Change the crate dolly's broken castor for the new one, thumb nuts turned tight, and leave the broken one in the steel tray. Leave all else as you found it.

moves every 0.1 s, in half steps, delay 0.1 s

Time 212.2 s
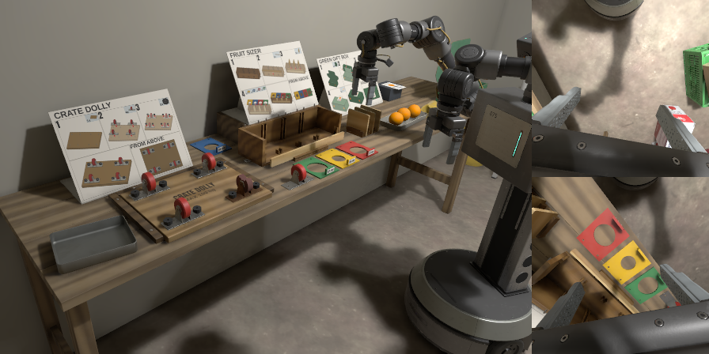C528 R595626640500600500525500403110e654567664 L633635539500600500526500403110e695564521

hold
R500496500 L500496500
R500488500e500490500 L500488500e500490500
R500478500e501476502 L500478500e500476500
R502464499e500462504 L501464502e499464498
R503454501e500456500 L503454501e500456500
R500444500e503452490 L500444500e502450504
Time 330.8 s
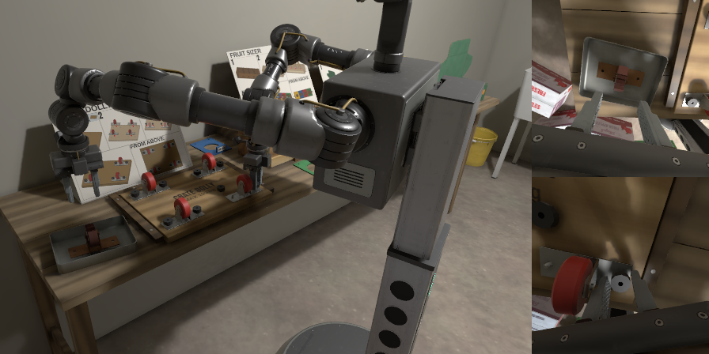C528 R497679560500600500529500596031e518570602 L387646484500600500586500551052e439565454

R502500499500362500500e499488492
R500498500498364501500
R503500501498364501500e503504507
R501498502500364500500
R500500500500364500500e498496496
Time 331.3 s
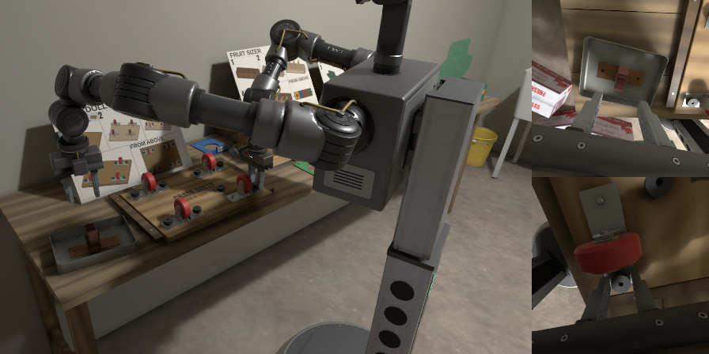C528 R497679560500600500426500567031e518567600 L387646484500600500586500551052e439565454

R500500500500364500500e501504502
R499500498500366500500
R500500500500362500500
R501500502500370500489
R500498500500414500500
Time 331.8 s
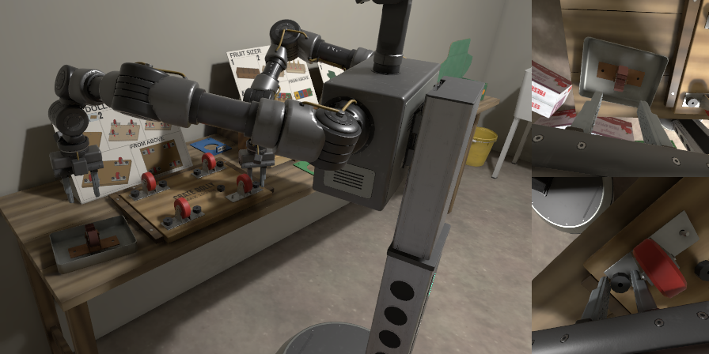C528 R497679560500600500412500452031e518565599 L387646484500600500586500551052e439565454

R502498499500462500500
hold
hold
hold
R502500499500550500500
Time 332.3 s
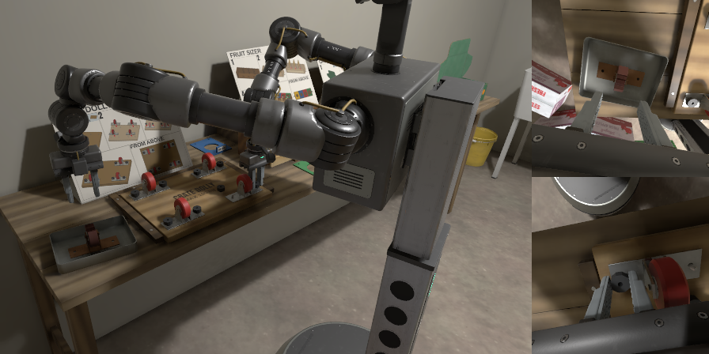C528 R497679561500600500428500430025e517564598 L387646484500600500586500551052e439565454

R502500499500598500500
R502500499500630500500
R502500499500634500500e504520516
R502500499500638500500
R502500499500636500500
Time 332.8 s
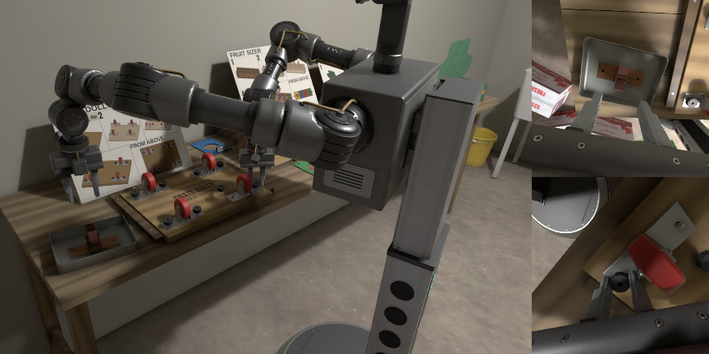C528 R497679561500600500400500496025e518568601 L387646484500600500586500551052e439565454

R502500499498636501500
R502500499498634501500
R502500499500634500500e505522511
R502500499500634500500
R502500499500636500500
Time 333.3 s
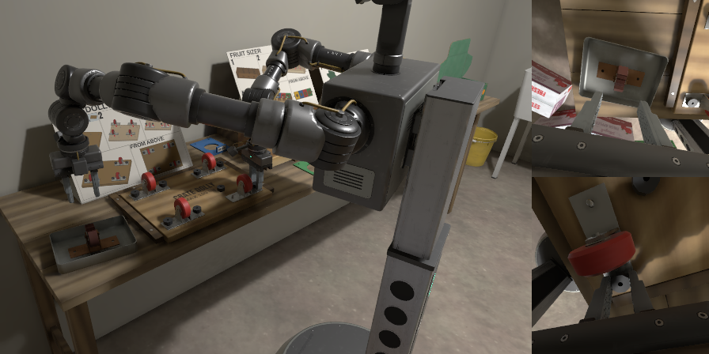C528 R497679561500600500451500587025e520574605 L387646484500600500586500551052e439566454

R502500499500636500500
R502500499499634498500
R502500499500636500500e503524507
R500500500500634500500
R500500500500636500500
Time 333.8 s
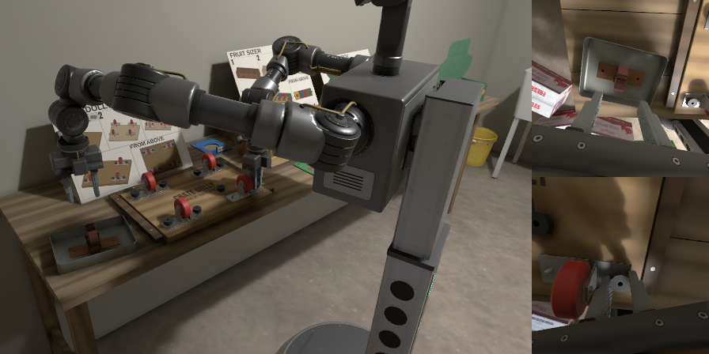C528 R497679560500600500557500582025e521580608 L387646484500600500586500551052e440566454

R500500500500634500500e503524507
R500500500500634500500e502514504
R500500500500636500500e498498501
R500500500500636500500e500498500
R502500499500636500500e501504502
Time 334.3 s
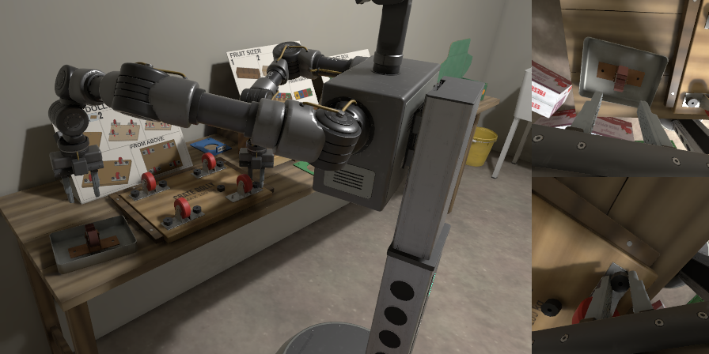C528 R497679560500600500597500475024e521584609 L387646484500600500586500551052e439565454

R502500499500636500500e500498500
R502500499500634500500e500500500
R502500499500628500500
R502500499500592500500
R502500499500550500510
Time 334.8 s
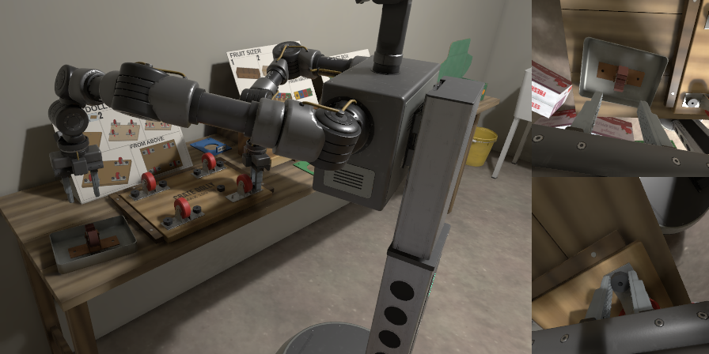C528 R497679560500600500532500405024e522585609 L387647484500600500586500551052e439565454

R502500499500518500507
hold
hold
R500500500500490500500
R500500500500450500500e498484496 Le500498500
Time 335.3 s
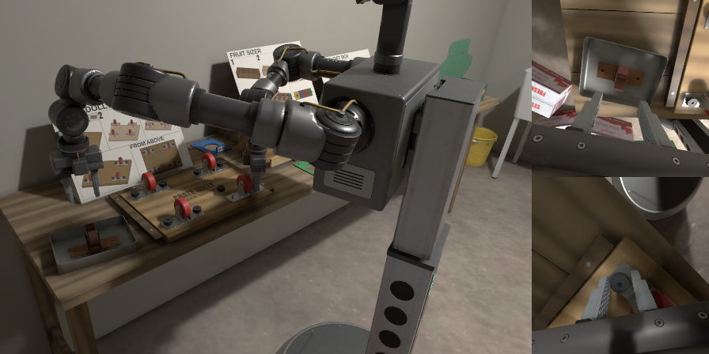C528 R497679560500600500510500401031e522586610 L387646484500600500586500551052e439565454

R500500500500404500500
R500498500500372500500
R500498500500364500500e496472495
R500498500500362500500
R500500500500362500500
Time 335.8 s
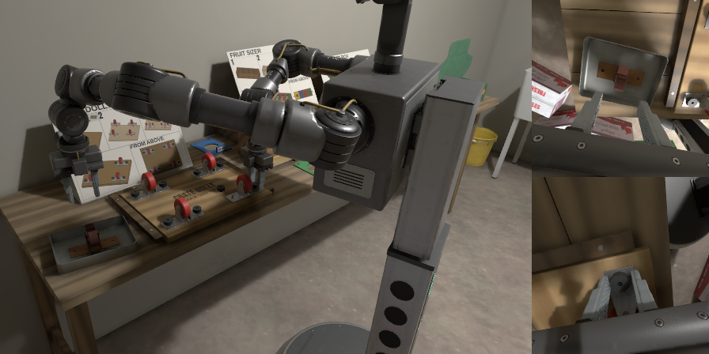C528 R497679560500600500574500433031e521582608 L387646484500600500586500551052e439565454

R500500500500364500500e495478489
R500500500500366500500
R500498500500366500500e495474487
R502498499500364500500
R500500500500364500500e495470487
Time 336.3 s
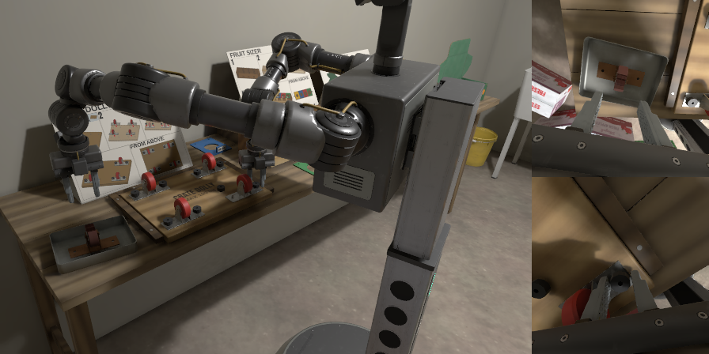C528 R497679560500600500592500538031e520576606 L387646484500600500586500551052e440565454

R503502501500364500500
R500498500500364500500
R502498499500366500500e496472484
R500498500498364501500
R500500500500364500500
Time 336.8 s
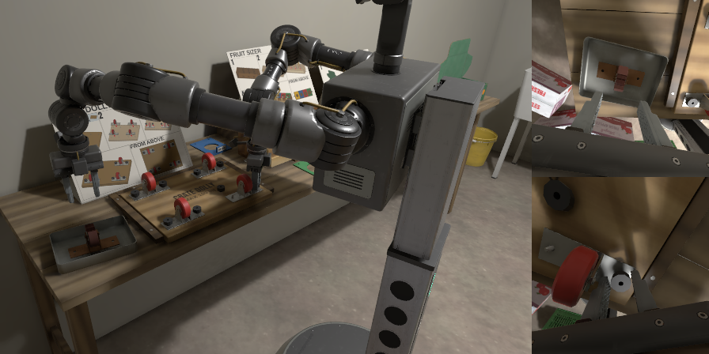C528 R497679560500600500506500600031e519570602 L387646484500600500586500551052e439565454

R500500500500364500500e498492494
R500500500500362500500
R501500502500364500500e501500502
R500500500500362500500e501502502
R500500500500364500500
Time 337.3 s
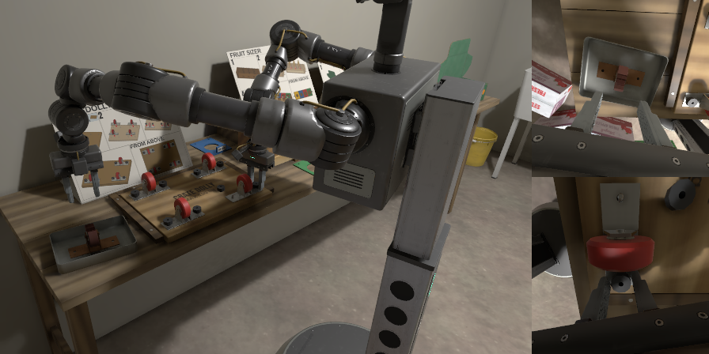C528 R497679560500600500413500549031e518567600 L387646484500600500586500551052e439565454

R500500500500364500500e501500502
R500500500500364500500
R500500500500372500489
R500500500500412500500
hold
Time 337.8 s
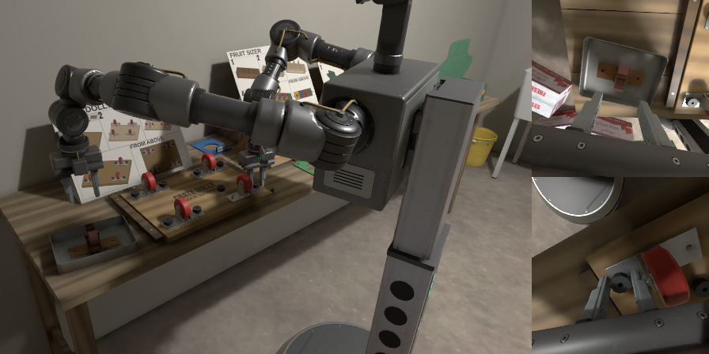C528 R497679560500600500417500444031e518566599 L387646484500600500586500551052e439565454

R500498500
hold
R500498500500500500494
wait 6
R500496500
hold
hold
R500496500500550500500
R500496500500598500500
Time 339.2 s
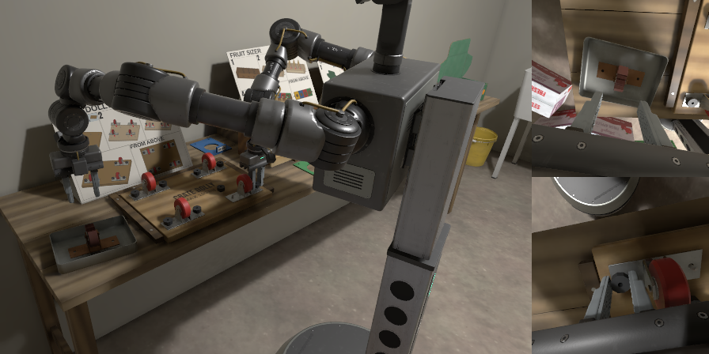C528 R497679560500600500427500431025e518565599 L387646484500600500586500551052e439565454

R500496500500630500500
R500496500500634500500
R500496500500634500500
R500496500500636500500e506520515
R500496500500636500500
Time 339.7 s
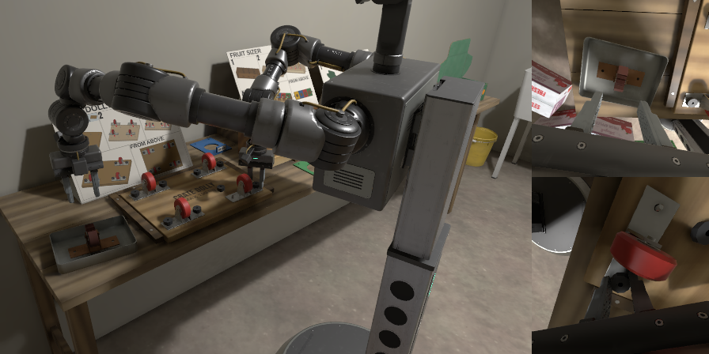C528 R497679560500600500404500528025e519571603 L387646484500600500586500551052e439565454

R500496500500636500500
R502496499500634500500
R502496499500636500500
R502496499500636500500e505520511
R502496499500634500500
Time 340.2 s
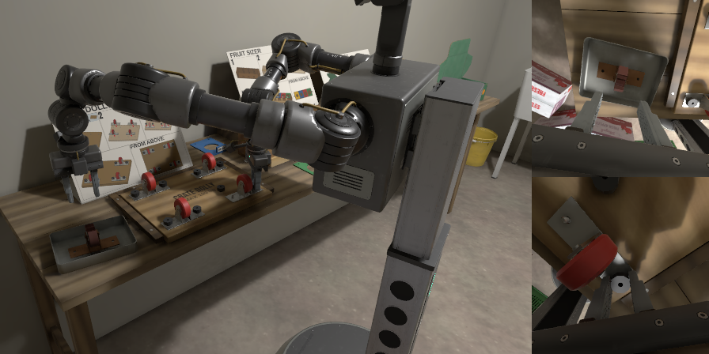C528 R497679561500600500484500599025e520578607 L387646484500600500586500551052e440566454

R502496499500634500500
R502496499500636500500
R501496497500634500500e503518507
R501496497500634500500
R501496497500636500500e500500500 Le500500500
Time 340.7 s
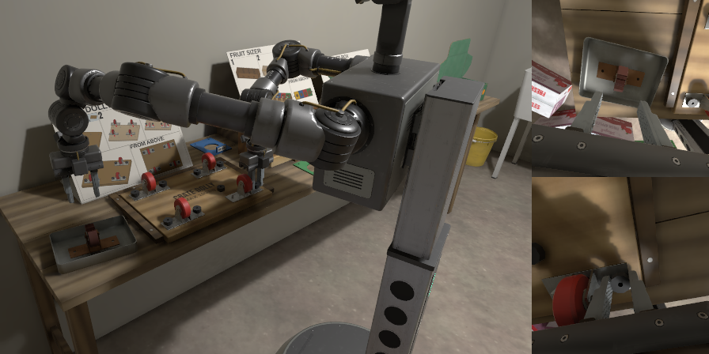C528 R497679561500600500581500559025e521583609 L387647484500600500586500551052e439565454

R501496497500636500500e500496500
R501496497500636500500
R501496497500634500500e501502502
R501496497500636500500e497494499
R499496498500634500500
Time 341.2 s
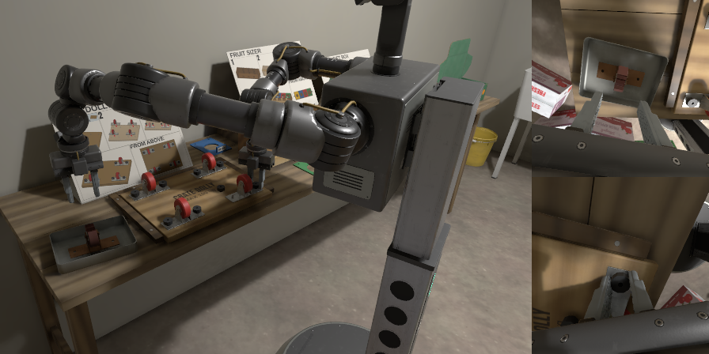C528 R497679561500600500589500454025e522585609 L387646484500600500586500551052e440566454

R499496498500634500500e501502502
R499496498500626500500e498494501
R499496498500590500500
R499496498500550500510
R499496498500518500506
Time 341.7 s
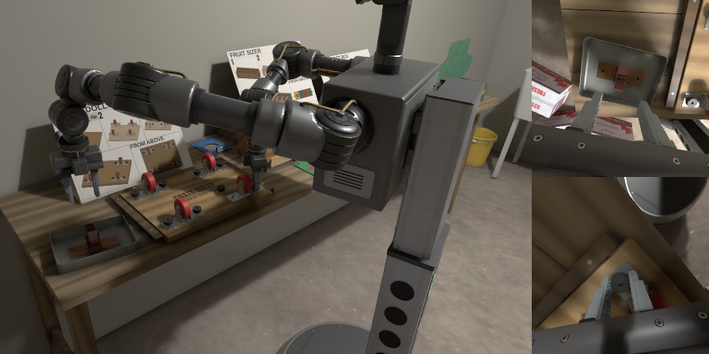C528 R497679561500600500515500401025e521584609 L387646484500600500586500551052e439565454

hold
hold
R503500501500492500500
R501500502500454500500e497486499
R501500502500410500500
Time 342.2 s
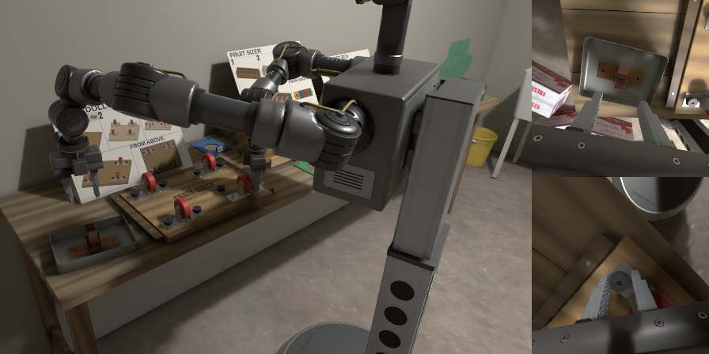C528 R497679560500600500514500401031e521584609 L387646484500600500586500551052e439565454

R500500500500382500500
R502500499498376501500e497476493
R500500500498376501500
R500500500500376500500
R500500500500374500500
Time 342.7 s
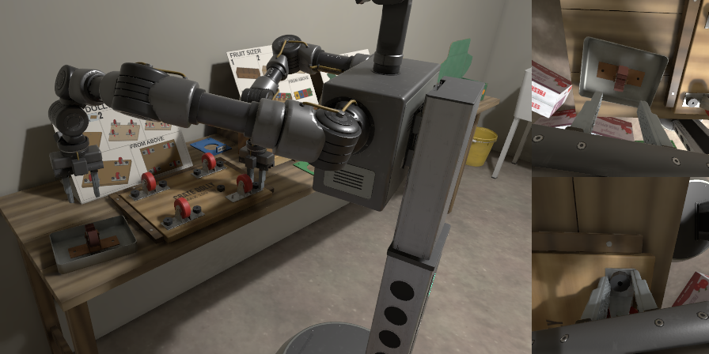C528 R497679560500600500589500454031e521579608 L387646484500600500586500551052e439565454

R500498500500376500500e495474487
R500500500498376501500
R500498500499376503500
R502500499500374500500e495474487
R501498502500376500500
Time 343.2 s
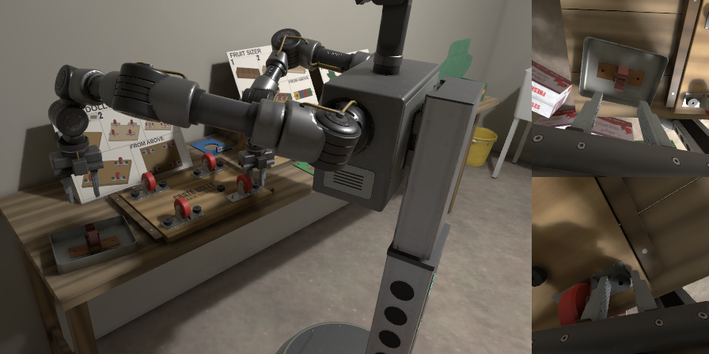C528 R497679560500600500585500552031e520574605 L387646484500600500586500551052e440566454

R500500500500376500500
R500500500498376501500e496476484
R500500500500374500500
R500498500500374500500
R502498499500374500500e499498498
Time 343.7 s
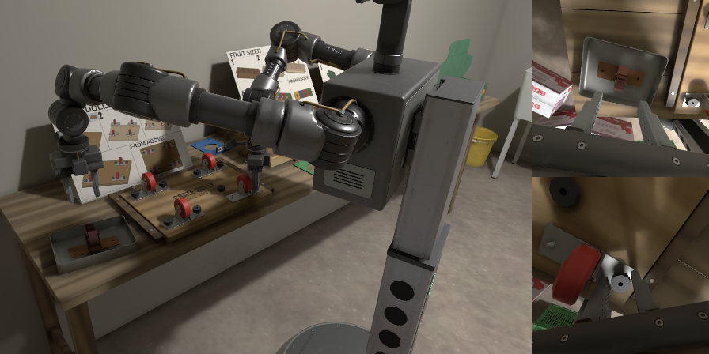C528 R497679560501600500499500600031e518568601 L387646484500600500586500551052e439565454

R502500499498376501500
R501500502498376501500e503504507
R501500502498376501500e502500504
R500500500500376500500
R501500497500374500500e500502500
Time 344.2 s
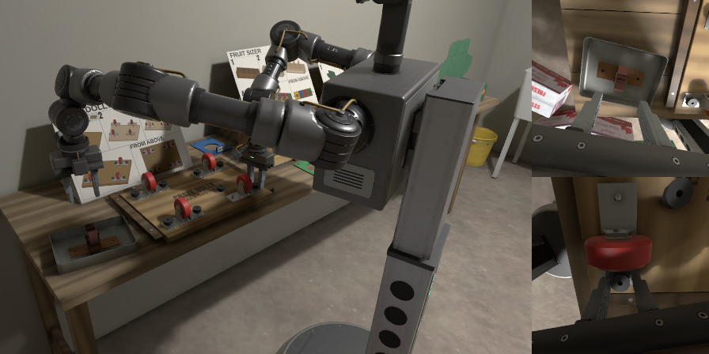C528 R497679560500600500410500543031e518567601 L387646484500600500586500551052e439565454

R500500500500374500500
R500500500500382500486
R501498502500420500500
R500498500500464500500
hold
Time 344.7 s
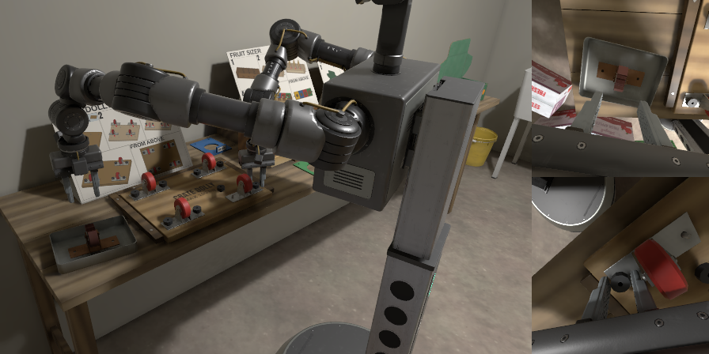C528 R497679560500600500405500469025e518566599 L387646484500600500586500551052e439565454

R500500500
hold
R500500500500500500492
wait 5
R500502500
hold
hold
R500502500500550500500
R500502500500598500500
R500502500500630500500
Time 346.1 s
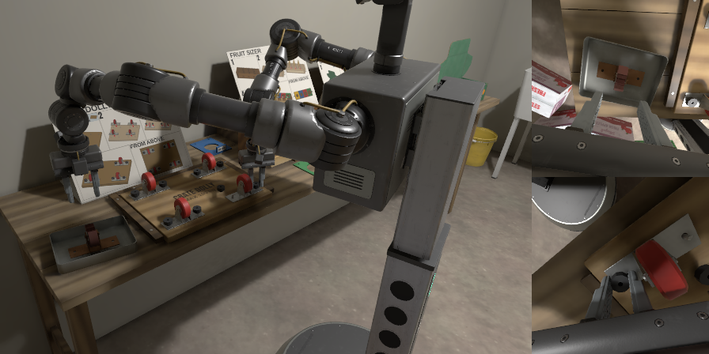C528 R497679560501600500401501485024e518568600 L387646484500600500586500551052e439565454

R500502500500634500500
R500502500500634500500e505524517
R502502499500634500500
R502502499500636500500
R502502499500634500500
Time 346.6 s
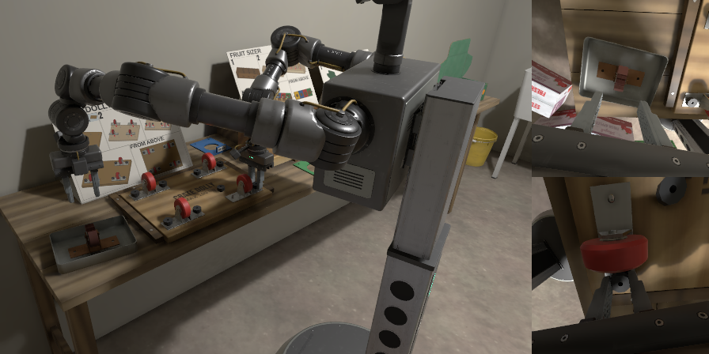C528 R497679560500600500433500574024e519572604 L387646484500600500586500551052e439565454

R502502499500634500500e504528509
R502502499500634500500
R502502499500634500500
R502502499500634500500e505522511
R502502499499634498500
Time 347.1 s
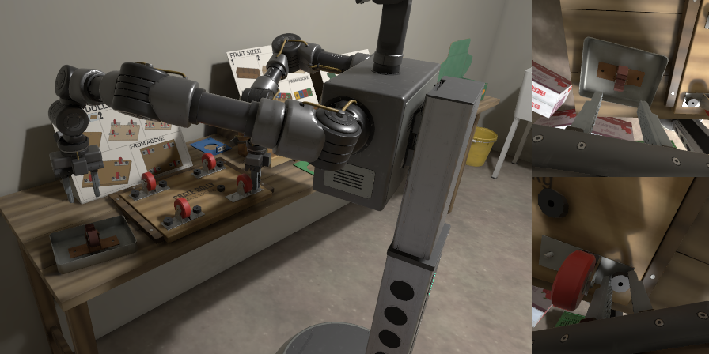C528 R496679561500600500536500593024e521579608 L387646484500600500586500551052e439565454

R502502499499634498500
R501502497500634500500
R501502497500628500500
R501502497499600498500
R501502497499566498500e497506499
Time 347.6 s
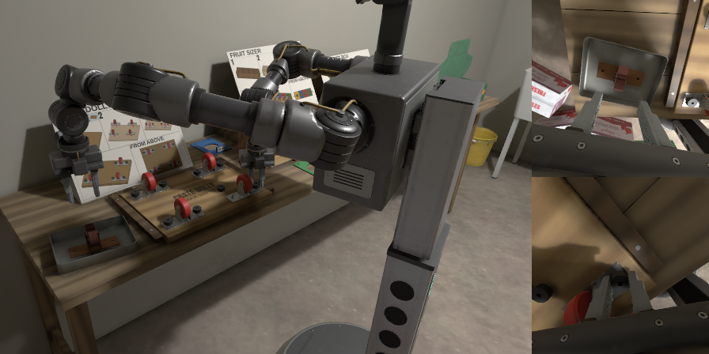C528 R497679561500600500599500512024e522585610 L387646484500600500586500551052e439565454

R501502497500542500500e496488495
R501502497500536500500e495482493
R501502497499536498500
R501502497499536498500
R501502497499538498500
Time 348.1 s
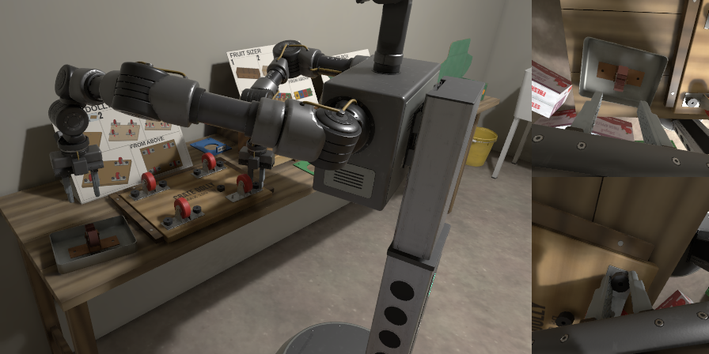C528 R497679561500600500595500469024e521583609 L387646484500600500586500551052e439565454

R501502497500538500500
R501502497500538500500
R499502498498536501500e501502502
R499502498497528499500
R499502498499520498500
